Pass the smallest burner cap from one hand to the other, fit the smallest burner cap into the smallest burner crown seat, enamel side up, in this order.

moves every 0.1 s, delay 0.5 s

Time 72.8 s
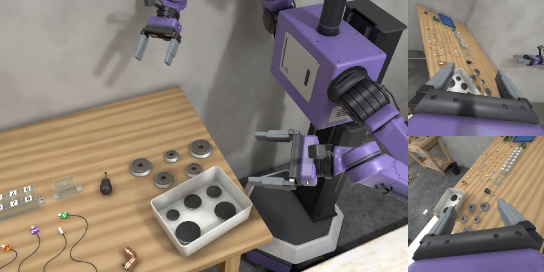C545 R463658489470556423411512543094e544595575 L528653389408527529519464591094e646685389

hold
R499502496500500499500 L495507502498500499500
R497505490501500497500 L486517506495501497497
R494510482501500495500 L476531510492502494500
R491513475502500493490 L467541512490503493489
R489517469502501492500 L463548513489504492500
R488517466503501491492 L461550514488505493489
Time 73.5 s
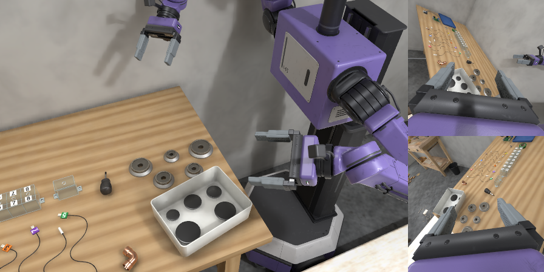C545 R463658489470556423411512543094e544595575 L528653389408527529519464591094e646685389

R489518465502501491500 L462551514488505494500
R489518466502501491491 L462552514489505494489
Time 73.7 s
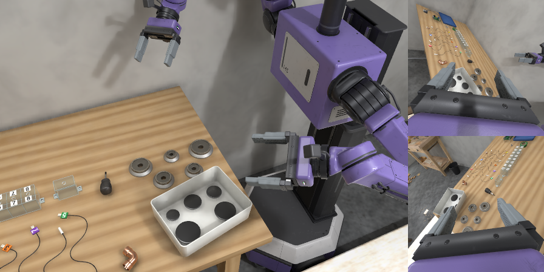C545 R463659488471557423411514543094e543595573 L526656390409529529519467592091e646685388

R489518466502501492500 L463552514489505495500
R488518466502501492492 L463552514490506496490
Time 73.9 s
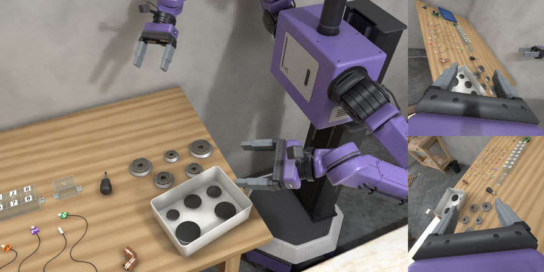C545 R461662483474559424412517544084e541596569 L520663392411535529519472594080e644682386

R489518466502501492500 L463552514490506497500
R489518465502502492495 L463552513491507497500
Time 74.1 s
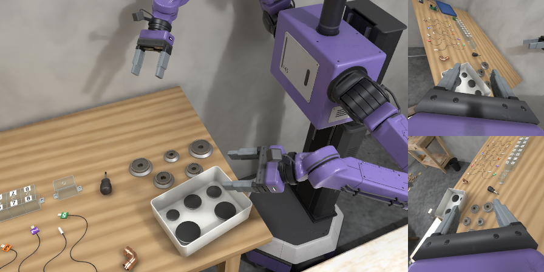C545 R459665477476562425413521545076e537597563 L513672394413541529521477595069e641678384

R489518465502502492500 L463552512492507498500
R489518466502502492500 L464552512492507499500
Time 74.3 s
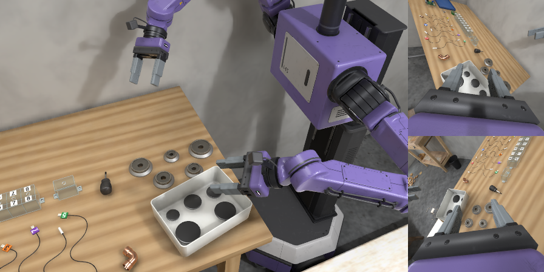C545 R457668471479564426414525545067e534600557 L507680397416545529523483596058e637673381

R489518467502502493500 L467548511493507500500
R489517469502503493500 L472541510495506500500
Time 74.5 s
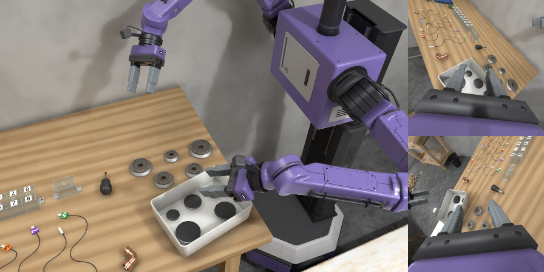C545 R455671466482566427416528546059e530602551 L500689399418549529527488596048e631667378

R491515472501503495500 L480528507497505500500
R493512477501502496500
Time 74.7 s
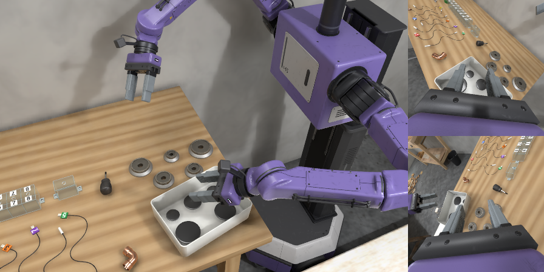C545 R453674460485568428418532547054e527606545 L494698401420552530530492595048e623660376

R496508485500501497500
R498503492 L500500500
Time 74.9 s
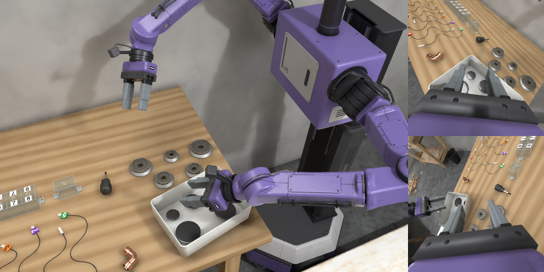C545 R451677454488569429420535549054e524611539 L488707403422554531535496594048e614655375

hold
hold
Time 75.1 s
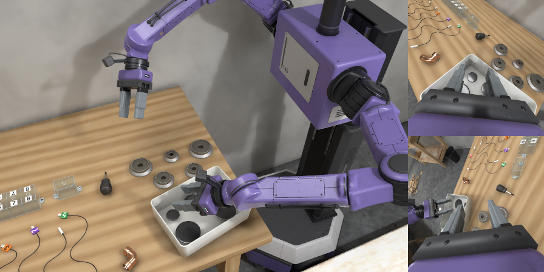C545 R449680449489571430422538550054e522616534 L483713405423555532538499592048e605654375

hold
L493512503500499500500
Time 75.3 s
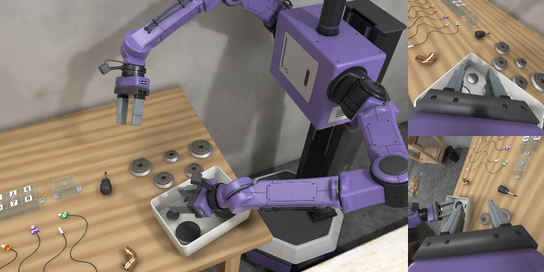C545 R448682445490571431424539551054e520620531 L482716406424555533540499592048e602655376

L487524506500498500500
L484535507
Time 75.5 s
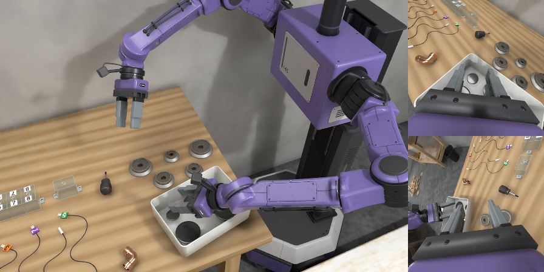C545 R448683443491571431424540551054e519623529 L482716406424555533540500592048e601656376

L486538506500498500500
L491537504
L495532502
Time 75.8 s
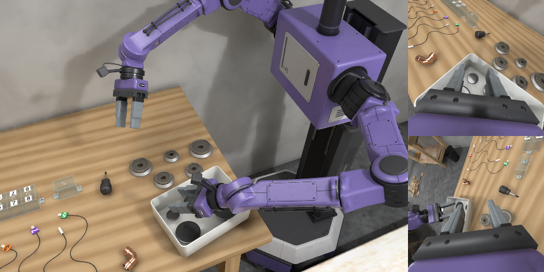C545 R448683443491571430424540551054e519623529 L482716406424555533540500592048e601656376

L498524501
L500517500
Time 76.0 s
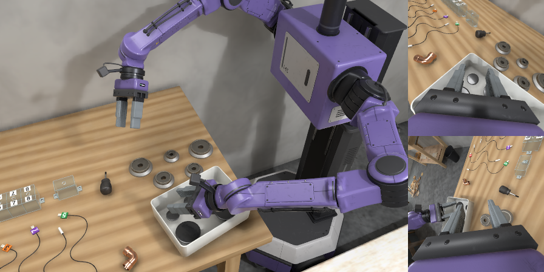C545 R448682443491571430424540551054e519623529 L480719406423555533539500592048e599656376

L500509500
hold
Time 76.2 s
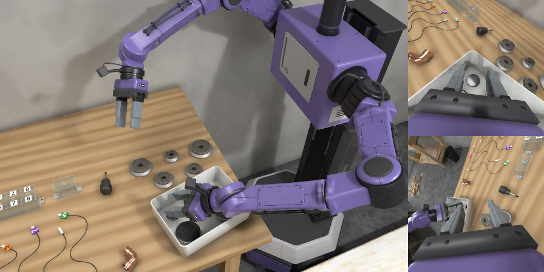C545 R447683443491571430424540551054e519623529 L477725408423555532538499592048e594659377

hold
hold
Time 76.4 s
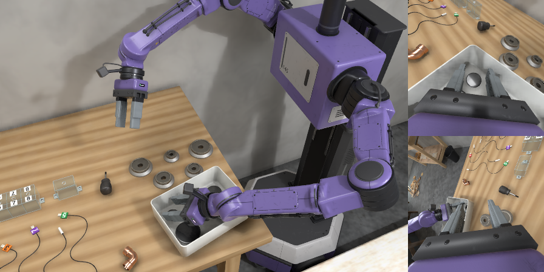C545 R448683443491571430424540551054e519623529 L476731408423555532538499593048e592662377

L500500500500500500484
hold
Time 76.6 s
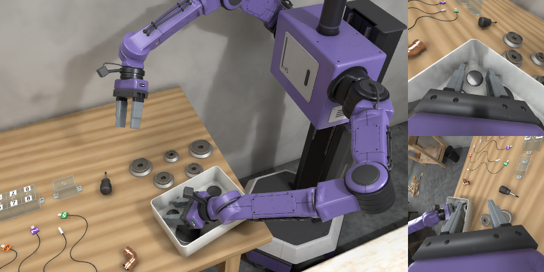C545 R448683443491571430424540551054e519623529 L476735408423555532537499593048e591665377

hold
hold
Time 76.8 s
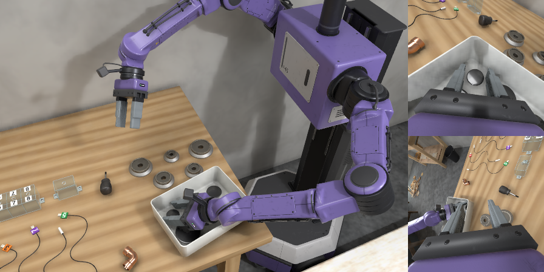C545 R448683443491571430424540551054e519623529 L476736408423555531537500593048e591666377

L501498501
L501486501500500500490
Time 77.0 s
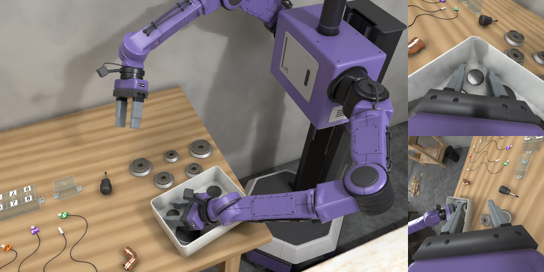C545 R448683443491571430424540551054e519623529 L476736408423555531537500593048e591666377

L500471501
L498453501498500500500
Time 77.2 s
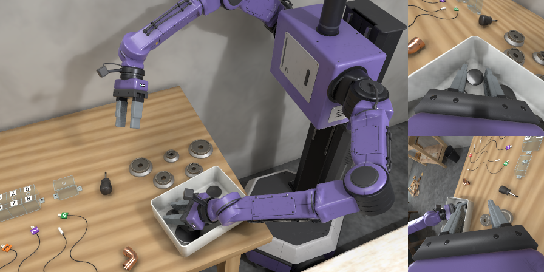C545 R448683443491571430424540551054e519623529 L476736408423555531537500593039e591666377

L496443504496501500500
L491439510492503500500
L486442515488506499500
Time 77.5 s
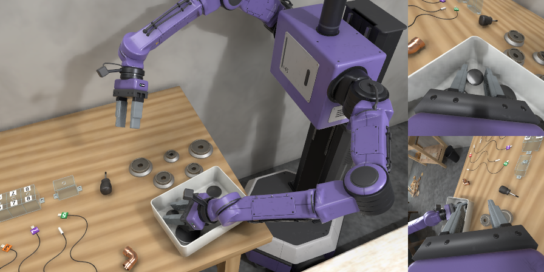C545 R448683443491571430424540551054e519623529 L476736408423555531537499593039e591666377

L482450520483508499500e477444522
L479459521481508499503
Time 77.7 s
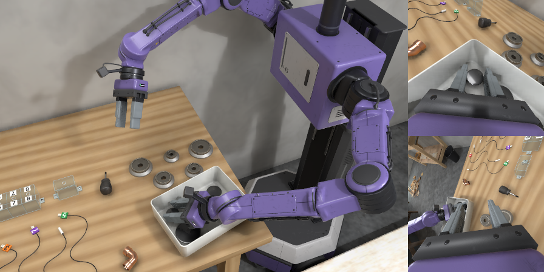C545 R448683443491571430424540551054e519623529 L476732408423555531537500593039e592663377

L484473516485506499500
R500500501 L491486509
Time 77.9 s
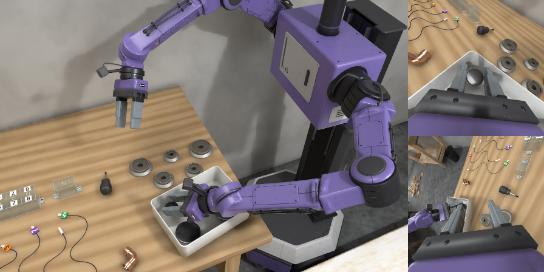C545 R448683443491571430424540551054e519623529 L476723409423556531538501593040e592656377

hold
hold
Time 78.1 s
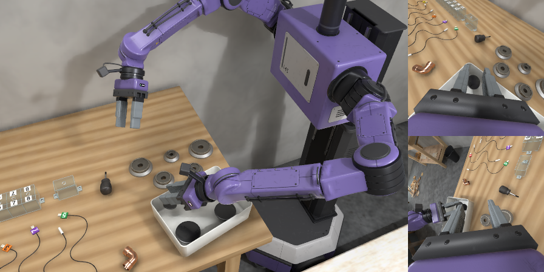C545 R448683443491571430424540551054e519623529 L474713411423557530540506591029e591647379

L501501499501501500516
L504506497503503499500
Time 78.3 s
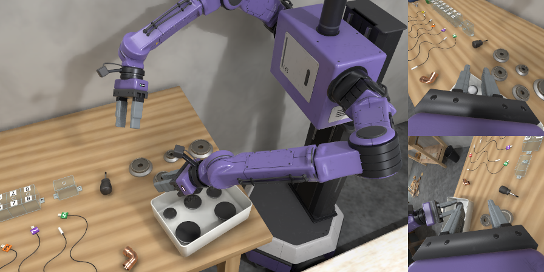C545 R448683443491571430424540551054e519623529 L470705414425561527545516588030e586638383

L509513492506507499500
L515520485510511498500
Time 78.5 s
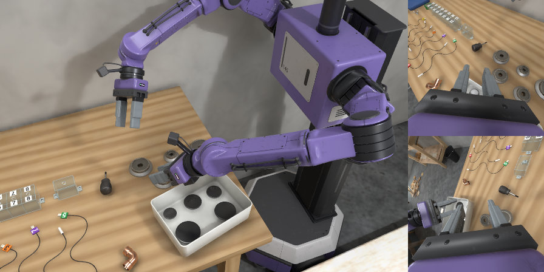C545 R447683444491571430424541551054e519623529 L468702417426563525547522586032e584633386

L520524478513513499500
L521525477514514499500
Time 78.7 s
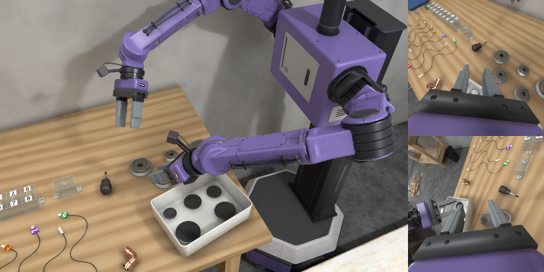C545 R448683443491571430424540551054e519623529 L468702417426563525547522585032e583633387

L520523479513514499500
L516518485511512500500
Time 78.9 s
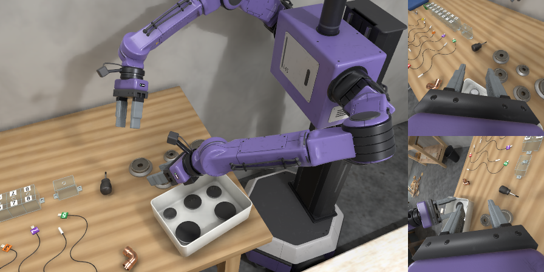C545 R448683444491571430424540551054e519623529 L468702416427563526548521585048e584635385

L513513489508509500500
L508508493505506500500
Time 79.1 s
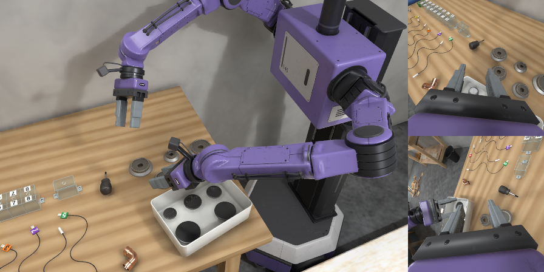C545 R447683444491571430424541551054e519623529 L470705415429563533553516583048e587644381

hold
hold
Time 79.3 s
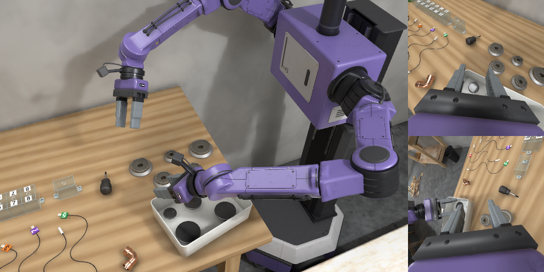C545 R448683443491571430424540551054e519623529 L474710411433560543559509580048e591654378

L500500501500500500500
hold
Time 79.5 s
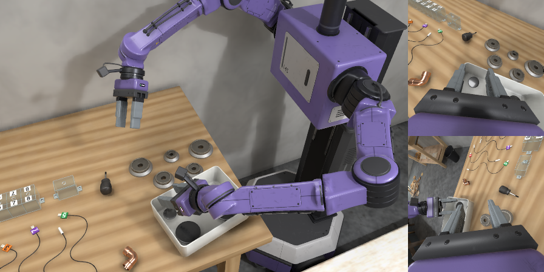C545 R448683443491571430424540551054e519623529 L477713408437558552565503576048e592659377

L500500500
hold
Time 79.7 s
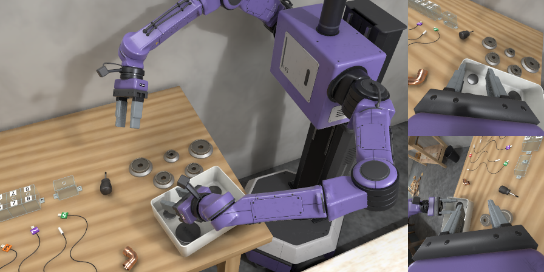C545 R448683444491571430424540551054e519623529 L479715406439555557568500573048e593661377

hold
hold
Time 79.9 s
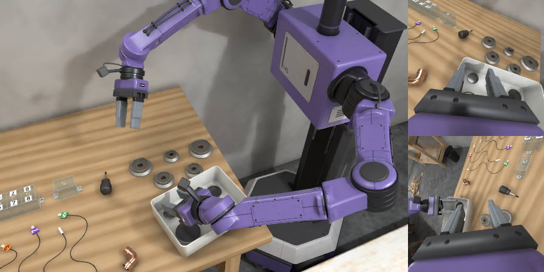C545 R448683443491571430424540551054e519623529 L479715406440555558569500572048e593662377

hold
L495512506
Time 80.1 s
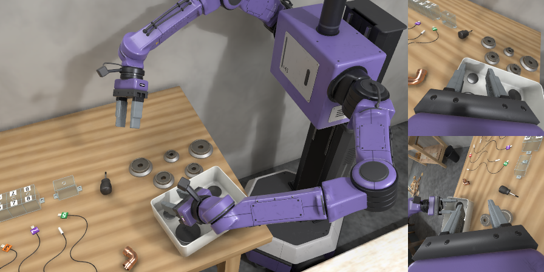C545 R448683444491571430424540551054e519623529 L479715406440555558569500572048e593662377

L490525510
L487537513
L488540511
L492537507
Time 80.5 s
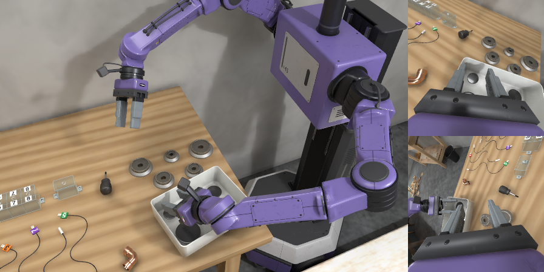C545 R448683444491571430424540551054e519623529 L479715406440555558569500572048e593662377

L497531504
L499523502
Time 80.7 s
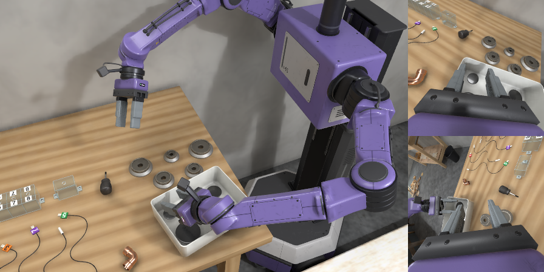C545 R448682444491571430424540551054e519623529 L478717407440555558569500572048e592662377

L500517501
L500510500e501509501
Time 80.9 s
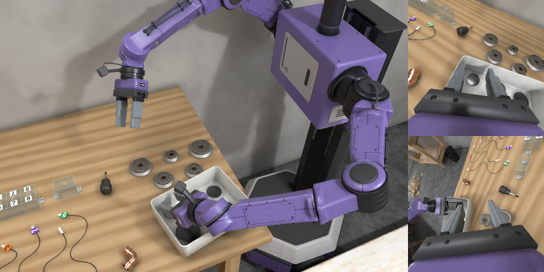C545 R448683444491571430424540551054e519623529 L476724409440555558569500572048e589664378

hold
hold
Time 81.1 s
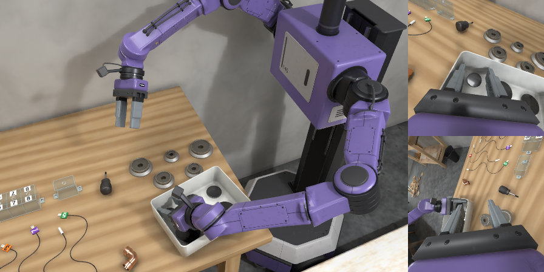C545 R447683444491571430424540551054e519623529 L474730410440555558569500572048e586667379

hold
hold
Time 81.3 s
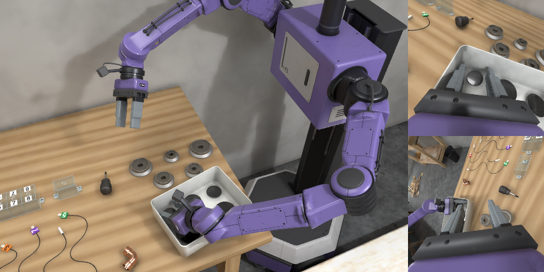C545 R448683443491571430424540551054e519623529 L474734410440555558569500572048e585670380

hold
L500500500500500500484
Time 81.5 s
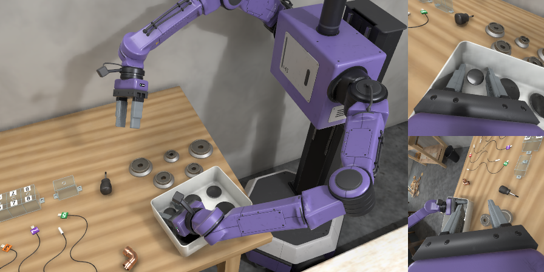C545 R448683444491571430424540551054e519623529 L474736410440555558569500572048e584671380

hold
hold
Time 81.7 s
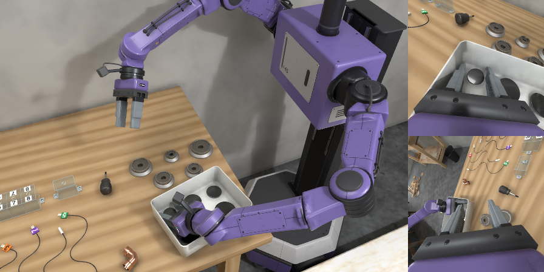C545 R448683444491571430424540551054e519623529 L474736410440555558569500572048e585672380

hold
L500492500
L500477500
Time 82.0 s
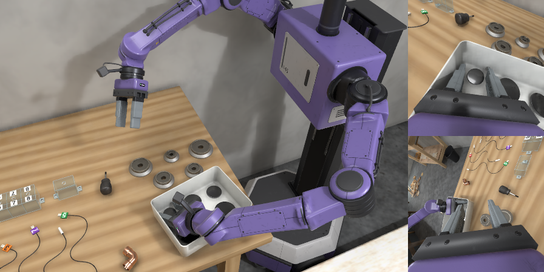C545 R448683444491571430424540551054e519623529 L474736410440555558569500572048e585672380

L499459502499500500490
L497444504497500500500
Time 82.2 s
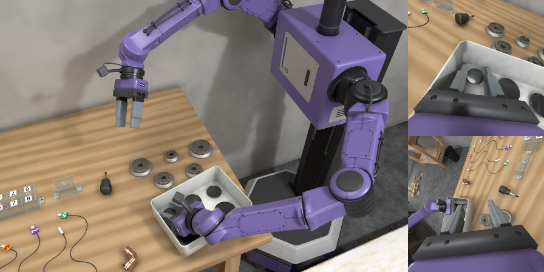C545 R448683444491571430424540551054e519623529 L474736410440555558569500572039e585672380

L493438508493500501500
L487438514488500502500
L482445519483500502500
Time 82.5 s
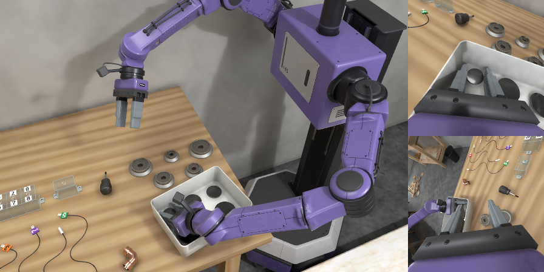C545 R448683444491571430424540551054e519623529 L475735410440555558569500572039e585672380

L478454523479500502500
L476462525477500503500
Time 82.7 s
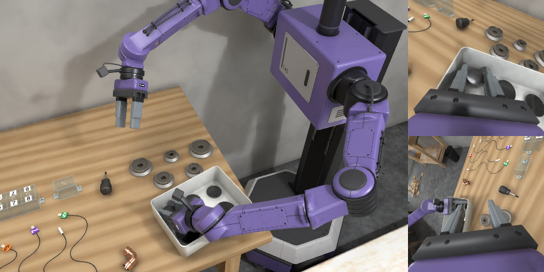C545 R447683443491571430424540551054e519623529 L474730410439555558569500572039e586669379

L475469525476499504500e474452522
L475473525476499504500
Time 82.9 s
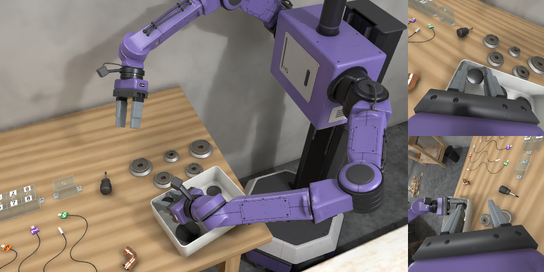C545 R448683443491571430424540551054e519623529 L474719411439557556569502573039e587664378

L475475524476499504500
L476476524477499503500
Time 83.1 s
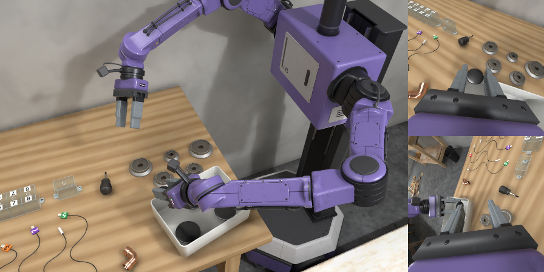C545 R448683443491571430424540551054e519623529 L471710414438560551569510572039e586658379

L476477524477499503500
L478479522479499503500
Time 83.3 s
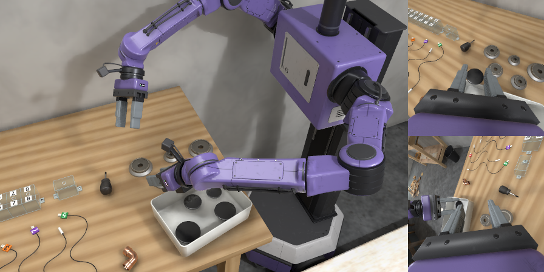C545 R448683444491571430424540551054e519623529 L467703418438566543569520570039e582650381

L481482519482500503500
L487486513487500502500
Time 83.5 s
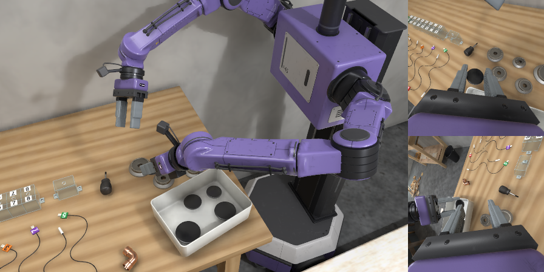C545 R448683444491571430424540551054e519623529 L463698422436569533568531567039e578642385

hold
L498497502
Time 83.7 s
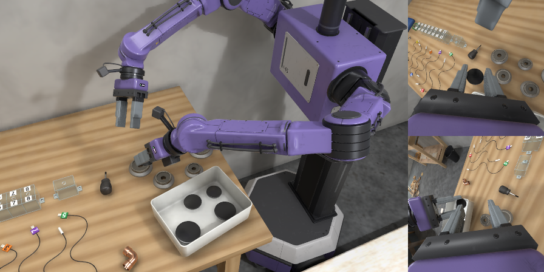C545 R448683444491571430424540551054e519623529 L458694426434572523567541562039e573635391

hold
hold
